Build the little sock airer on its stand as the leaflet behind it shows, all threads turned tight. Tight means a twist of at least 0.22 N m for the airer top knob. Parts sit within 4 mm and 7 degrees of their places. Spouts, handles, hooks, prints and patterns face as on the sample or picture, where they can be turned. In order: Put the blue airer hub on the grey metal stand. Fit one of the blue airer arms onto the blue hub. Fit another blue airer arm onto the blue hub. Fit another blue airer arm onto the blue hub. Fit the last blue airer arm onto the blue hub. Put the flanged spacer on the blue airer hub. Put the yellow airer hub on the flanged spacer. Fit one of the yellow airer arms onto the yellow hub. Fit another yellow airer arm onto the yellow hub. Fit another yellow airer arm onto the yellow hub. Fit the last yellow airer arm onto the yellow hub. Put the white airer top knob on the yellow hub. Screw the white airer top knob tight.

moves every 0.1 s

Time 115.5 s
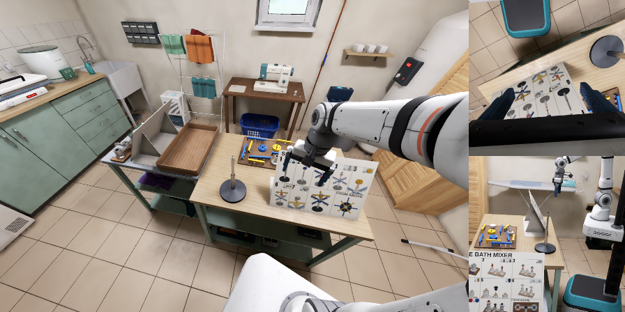C545 R558609333500600499415500552110e551515248 E532546

hold
B500500503
B500500510
B500500521
R499500500 B500500535
B500500549
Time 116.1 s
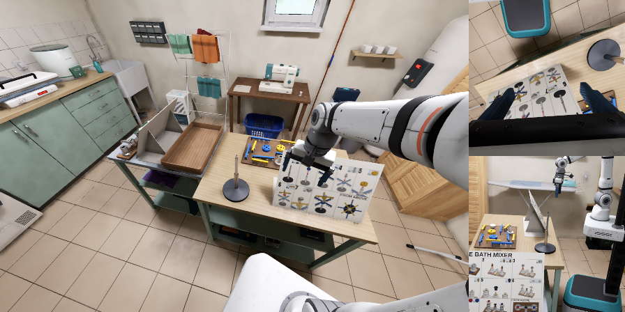C545 R558609333500600499415500552110e551515248 E532546

B500500561
B501501573
R499500500 B501501584
B501501594
B501501604
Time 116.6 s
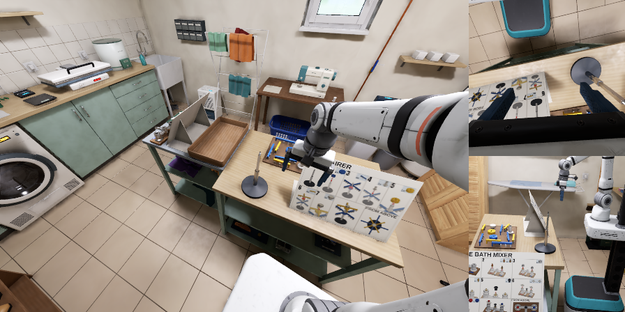C545 R558609333500600499415500552110e551515248 E532546

B502502610
R499500500500499500500 B502503615
B501502618
B500503620
B501505618
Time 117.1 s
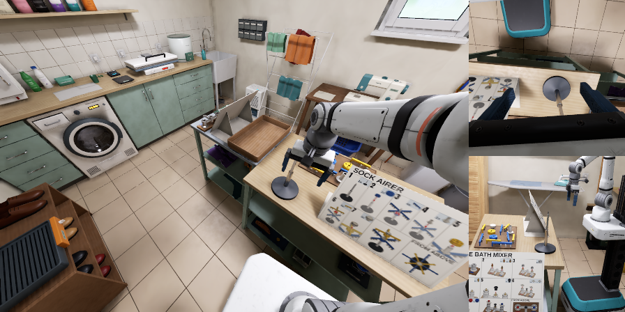C545 R557609333500600499414500551110e551515248 E532546

B501505614
R500501502 B499503607
B498505600
B500508589
B498506581
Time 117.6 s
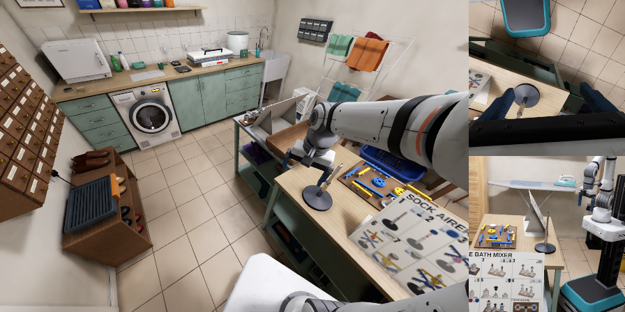C546 R558610332500600499414501552110e551515246 E532546

B498506574
B501509561
R500502504 B501508550
R502501500500501500500 B501507538
B501508525
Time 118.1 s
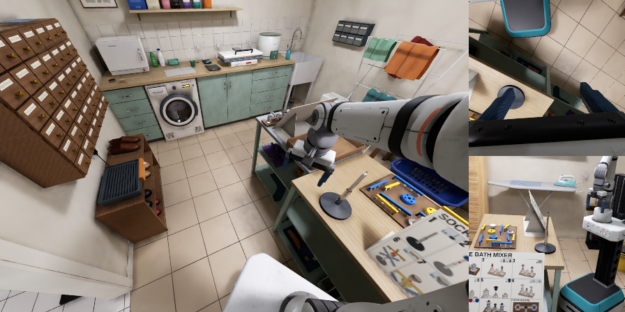C545 R558609333500600500415500552110e551515249 E532546

B506509514
R501501502 B516508509
B529508503
B538506490
B542504482
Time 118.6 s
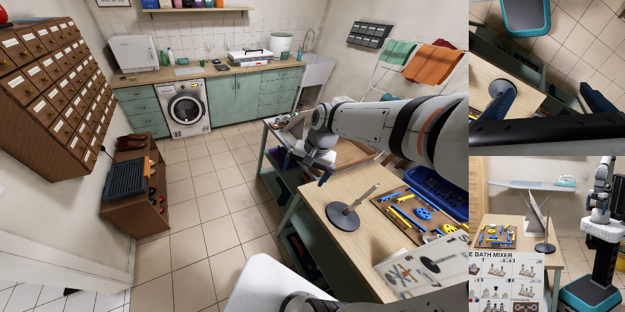C545 R558610333500600499415501552110e550515246 E532546

B541503482
R499499499 B535503482
B525503482
B514503481
B507503476
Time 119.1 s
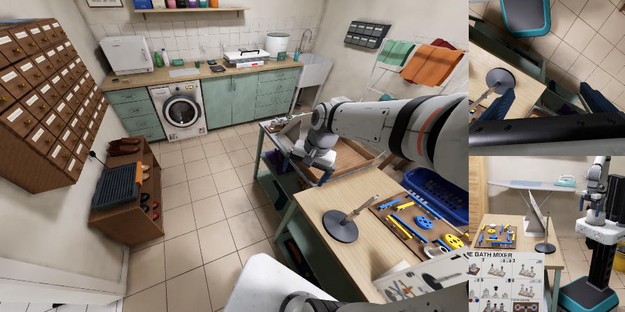C545 R558610333500600499415500552110e550515247 E532546

B506502468
R501500500 B509501456
B512501441
B515501424
R501500500 B517501409
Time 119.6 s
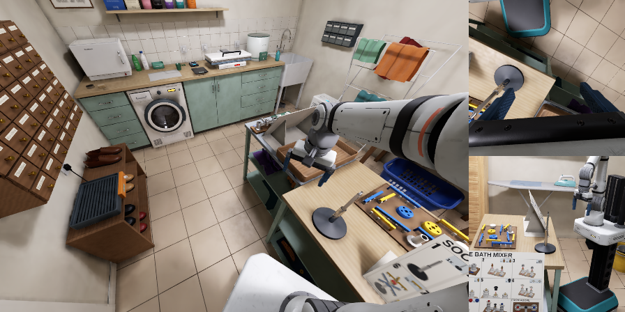C545 R558609333500600499415500552110e551515248 E532546

B519500395
B519500384
R500500500500501500500 B520498376
B520497376
R502500500 B519498379
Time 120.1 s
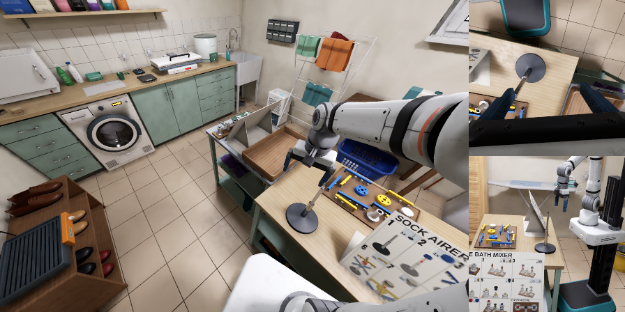C545 R558610333500600499415500553110e549515247 E532546

B519496386
B519494400
B513496414
R495499499 B510495431
B508491458
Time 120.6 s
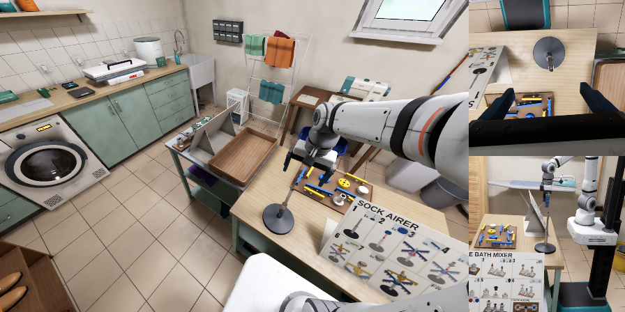C545 R559609333500600499415501553110e551515247 E532546

R503501500 B504491474
R497500500500499500500
R495499499
hold
hold
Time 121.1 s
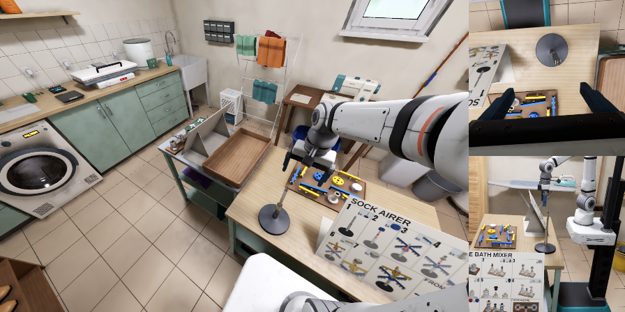C545 R558609333500600499415500552110e550515248 E532546

hold
hold
R501500500
hold
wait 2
B500500500 E493501
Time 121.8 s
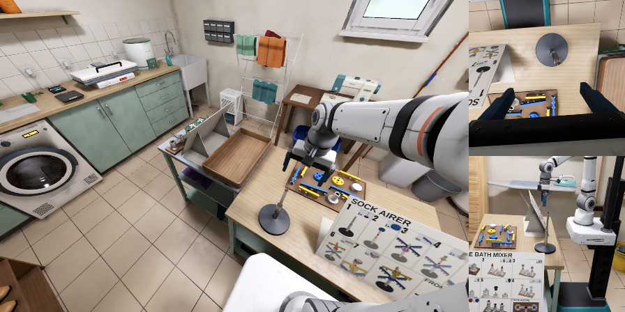C545 R558609333500600499415500552110e551515248 E532546

E471504
E438508
E404513
E383516
E379516
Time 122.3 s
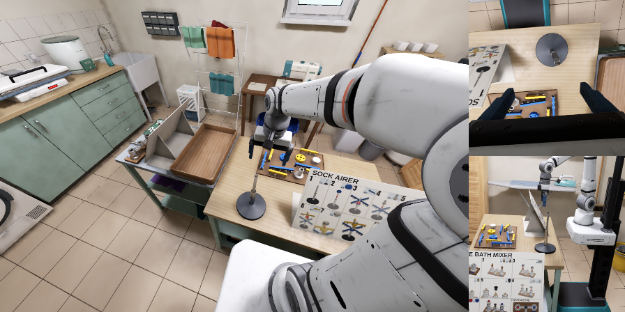C547 R530609345500600499404500529110e545514261 E517548

E395514
E427510
hold
hold
hold
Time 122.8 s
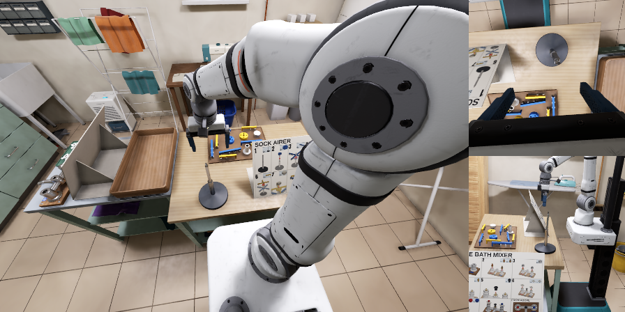C551 R478608347500600499401500485110e528513278 E491551

hold
hold
hold
R502500507
R503500515
R506500526
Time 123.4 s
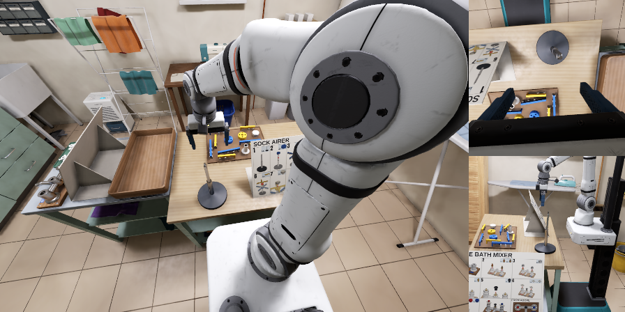C551 R478608351500600499401500484110e526513280 E491551

R508499535
R511499545500502500500
R512499552500504500500
R512500556500505500500
R512499556500504500500
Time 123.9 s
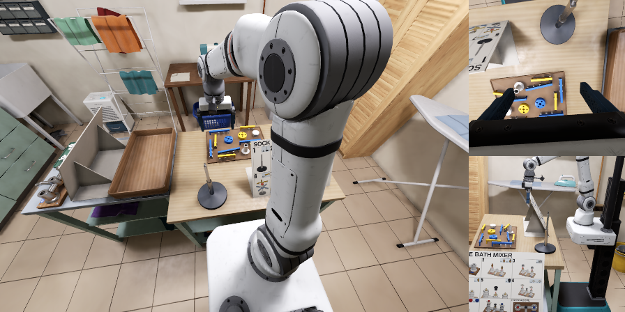C551 R484607376500600498401500489110e521516295 E491551

R513498556501501499500
R513498556501497499500
R513499555500494500500
R512499555500492500500
R511499550501493500500
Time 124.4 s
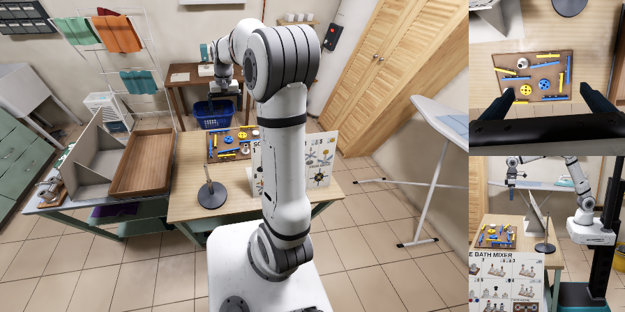C551 R490606405500600498402500481110e517525317 E491551

R510499543501494500500
R508499531
R505499522500498500500
R502499511
hold
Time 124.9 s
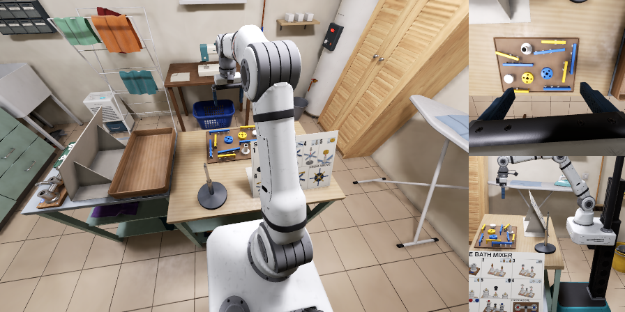C551 R493606417500600498403500477110e517533330 E491551

R500500500
hold
R500500500500501500461
R500501501500502500500
R501504502499504499500
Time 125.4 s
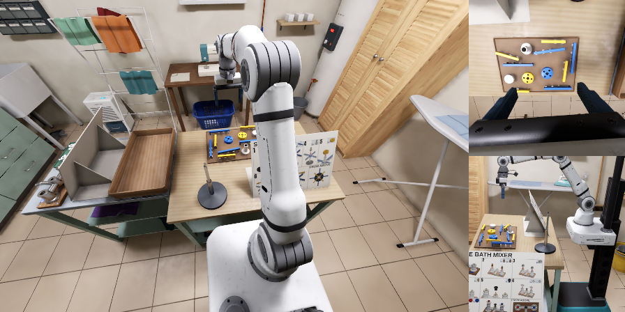C551 R493607418500600498402500479096e517533330 E491551

R501513504497507499500
R501521506495510499500
R501530507494513500500
R501535508493515500500
R501538508492516500500
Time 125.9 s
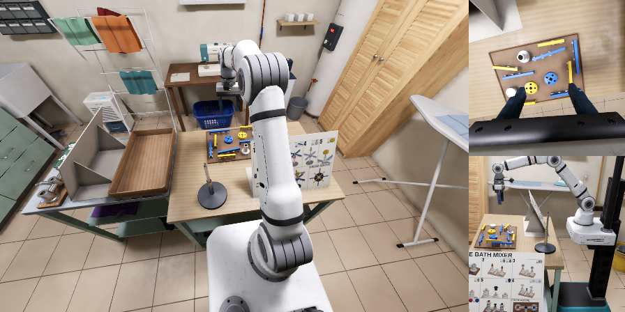C551 R494618421500599489400500497071e515540339 E491551

R501538509492517501500
R501539509492517501500
R502538509492517501500
R501538509493517502500
R501538510493517503500
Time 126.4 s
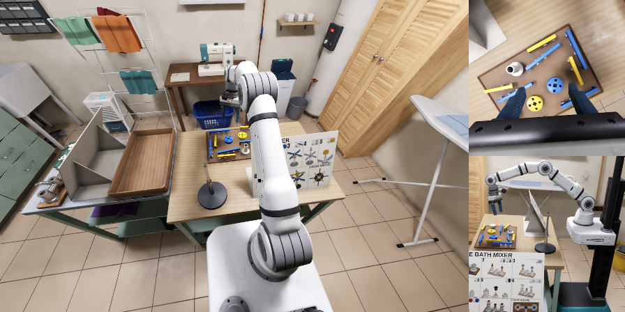C551 R494640426492596475405500530071e516555352 E491551

R501537510493517503500
R500538511493517503500
R500537512493517504500
R501537513493517505500
R501537513494516505500
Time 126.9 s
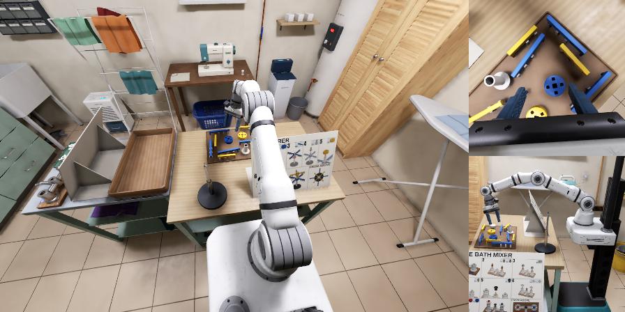C551 R494660432477591467418500558071e519574363 E491551

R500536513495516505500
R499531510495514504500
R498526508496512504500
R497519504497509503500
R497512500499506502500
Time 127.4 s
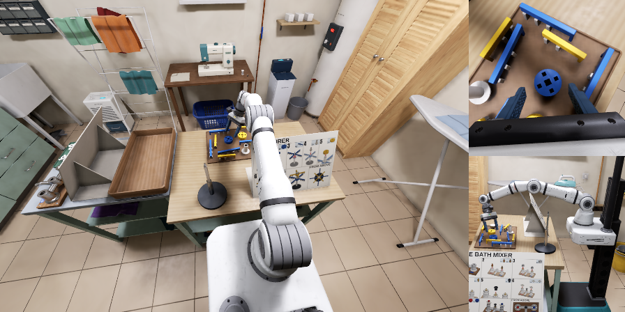C551 R493674436464587466432501574071e523590369 E491551

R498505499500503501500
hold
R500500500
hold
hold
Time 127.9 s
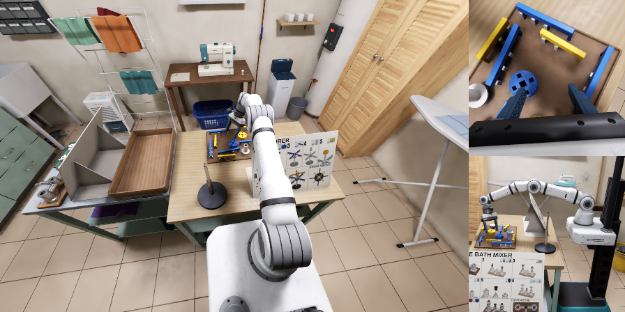C551 R493675436463587467434500575071e523590369 E491551

R501504493
R502510488499499500500
R499516488
R495521491
R493519493
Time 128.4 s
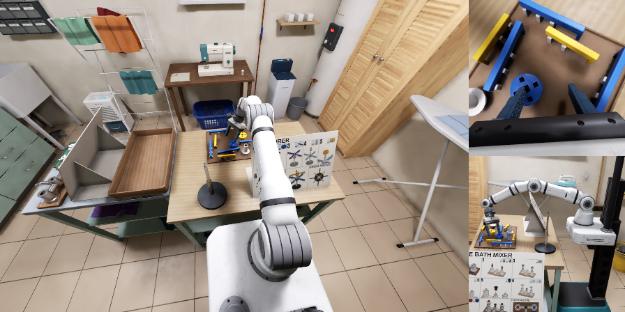C551 R492680432463587466433501574071e523589369 E491551

R494516494
R494517494500500501460
R494517495500501502460
R494517495500501502460
R492516497501501503460
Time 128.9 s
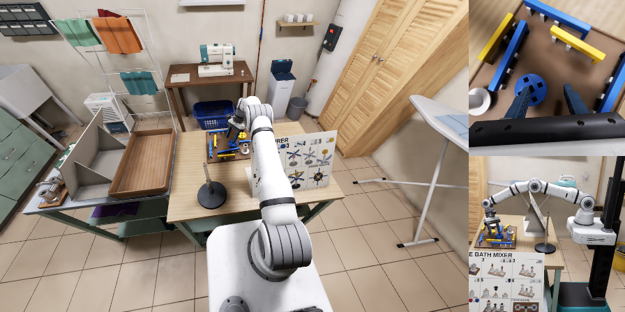C551 R493681432466587465432503574051e521590370 E491551

R489516500501501503460
R491517502502501503460
R492517503502501503463
hold
hold
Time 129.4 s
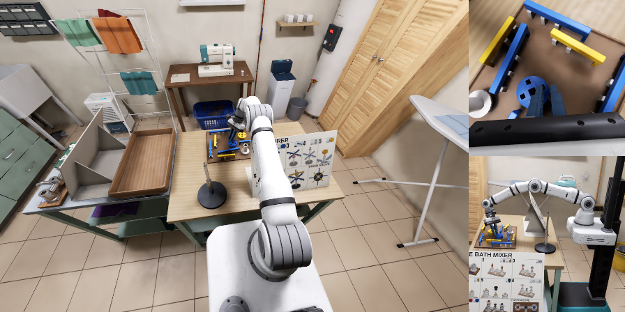C551 R492680431465586464433503574007e521590370 E491551

hold
hold
hold
hold
hold
R495506503
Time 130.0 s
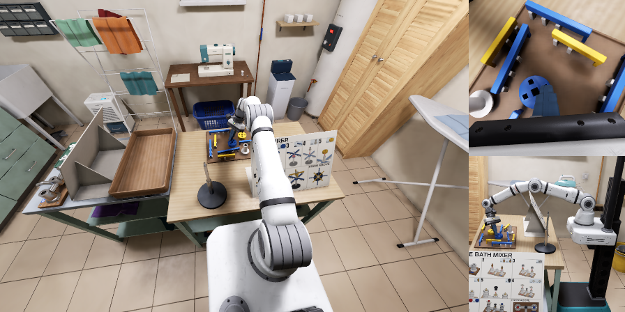C551 R492680431465586463433504574000e521589370 E491551

R500494501503501502540
R507489498503501502540
R515486495503500501540
R517488495502500501540
R514492497500500501540
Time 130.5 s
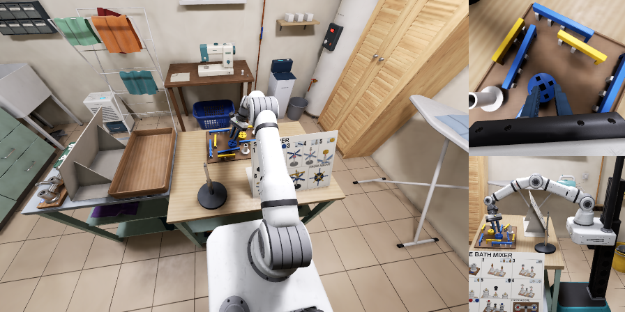C551 R497675428463587466433500574027e525580366 E491551

R508496498500500500540
R503498499500500500533
hold
hold
hold
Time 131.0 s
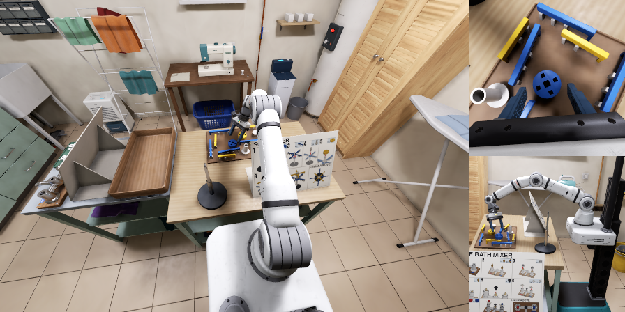C551 R500674427462586466433500574068e527579366 E491551

hold
R498507498
R496514495500501500500
R493519493
R493519493500501499500
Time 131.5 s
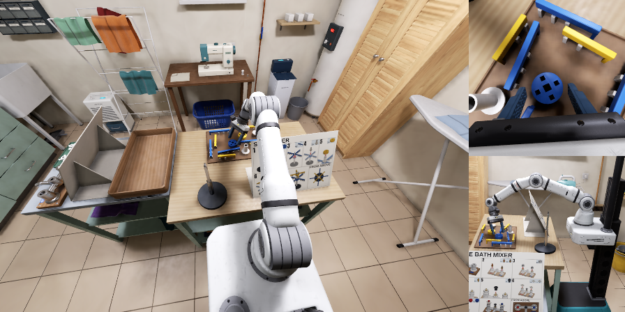C551 R498680426462586466434500575069e526580366 E491551

R494517495
R496512496500501500500
R498506498
hold
hold
R500500500500500500460
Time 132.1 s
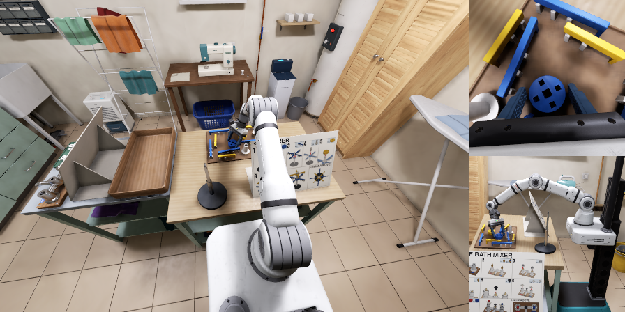C551 R496684424462586467435501576069e525582367 E491551

R500500500500500500460
R500500500500500500460
R500500500500500500460
R500500500500500500490
R500500500501500500490
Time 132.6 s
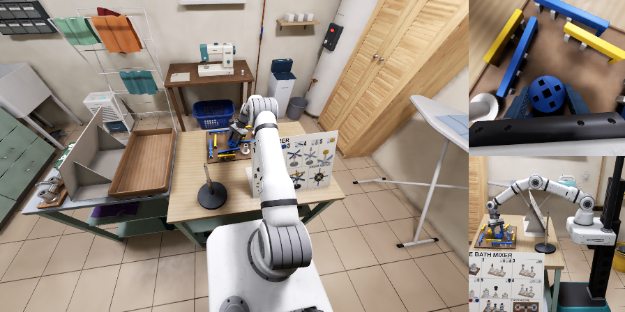C551 R496685424462586467435501576057e525582367 E491551

R500500500500500500490
R500500500500500500500
hold
hold
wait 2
R500489500
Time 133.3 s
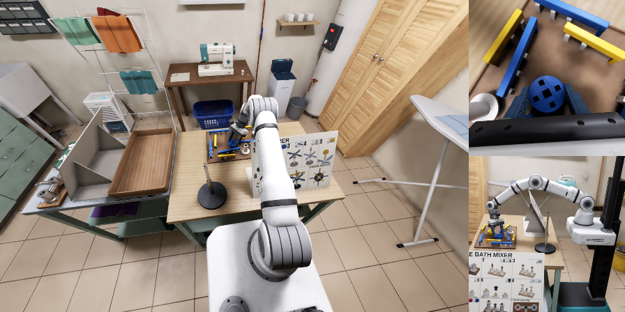C551 R496685424462586467435500576057e525582367 E491551

R500477498
R498466491
R495462481
R492461471500497500500
R490462464500494500500
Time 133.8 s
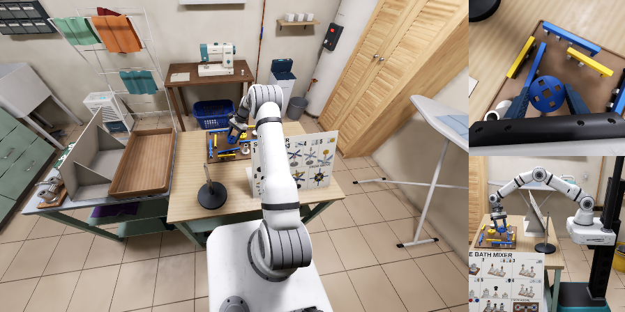C551 R494669417463587467434500575057e524566360 E491551

R489464460499492500500
R489464459499491500500
R490464459499491500500
R489464459499491500500
R489464459499491500500
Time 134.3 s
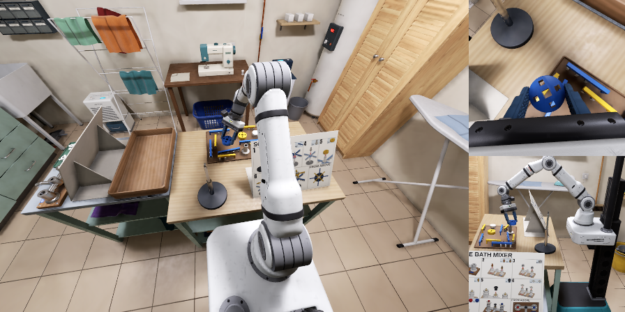C551 R489650397468587462424500564057e520545345 E491551

R489464460500491500500
R490463460500490500500
R490463460499490500500
R489463461499490500500
R489463462499489500500
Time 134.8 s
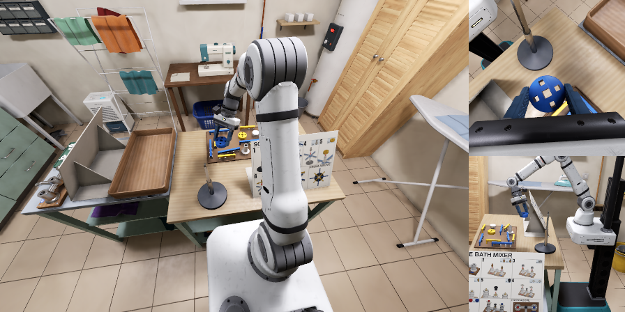C551 R484633378474587457415500552057e518530326 E491551

R490463461500489500500
R491465462500489500500
R491470466499490500500
R492476472499492500500
R494485479499495500500
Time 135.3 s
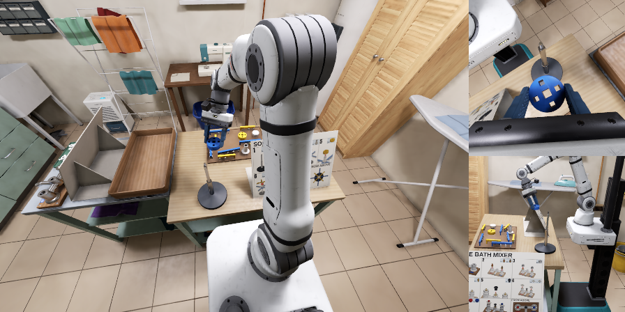C551 R479615358483587453406500534057e518521309 E491551

R496492485500497500500
R498497492500498500500
hold
hold
R497501490499498500500
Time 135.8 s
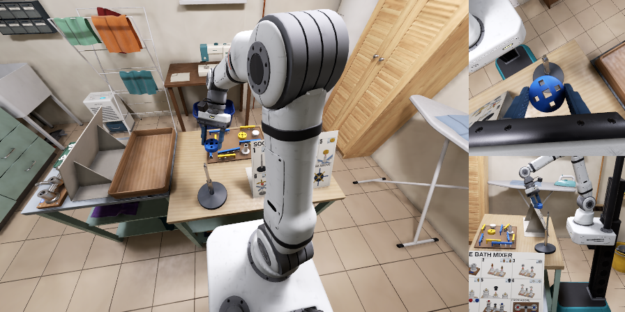C551 R478613354485587452405500531057e518520305 E491551

R493501478500495500500
R490502467500493500500
R489502463500493500500
R491502469500494500500
R493502477500494500500
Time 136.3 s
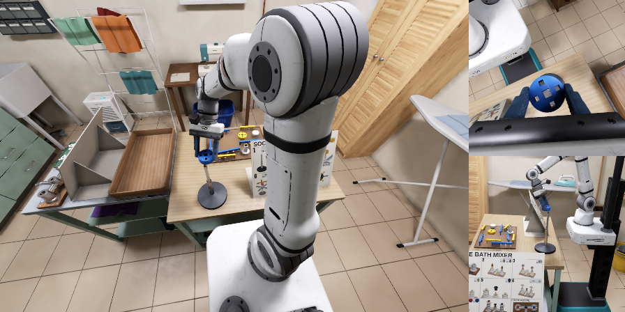C551 R473614339490587451402501521057e518517297 E491551

R497505487
R498508494
R499511498
R500512499
R500512500
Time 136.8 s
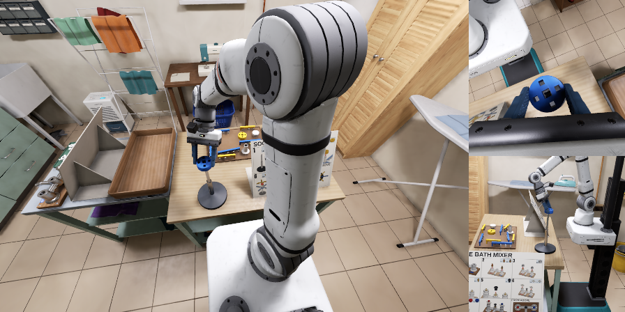C551 R472619335492587451402501518057e517517297 E491551

R500510500
R500506500
hold
hold
R500505500500495500500
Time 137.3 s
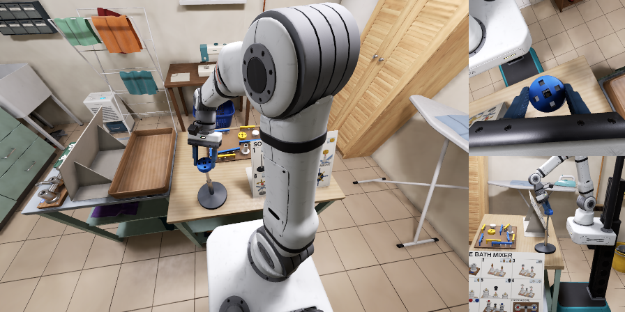C551 R472620336491586450402500518057e516518298 E491551

R501505500500491500500
R500505500500492500500
hold
hold
R499505500500505500500
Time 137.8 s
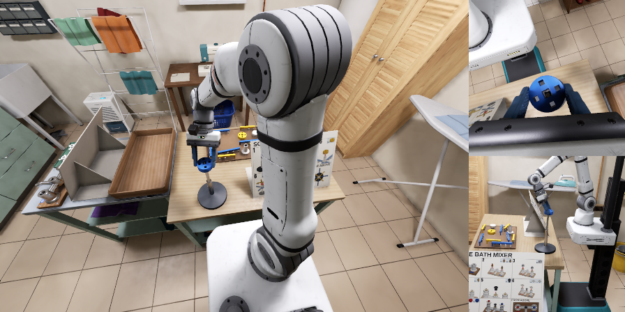C551 R472620336496586450400500509057e515518299 E491551

R499505500500510500500
R499505500500512500500
R500505500500511499500
R500505500500508499500
hold
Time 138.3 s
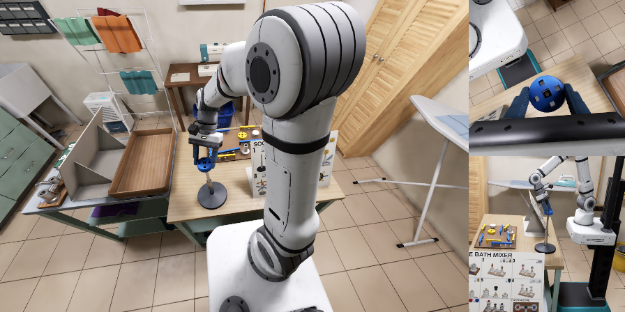C551 R472621336487587452403500525057e517517298 E491551

hold
hold
R500510498
R500521498
R500531498
